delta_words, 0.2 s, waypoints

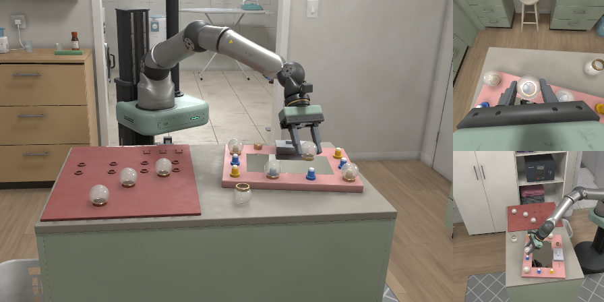R 232 458 1233, 19 78 -60, -95 0 -31, 47. Base. Camera 563, 1 35 94, 100 -3 0

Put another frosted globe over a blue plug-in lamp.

R right 12 down 14 near 4 tipnear 1 ccw 3 close 14 B500500500
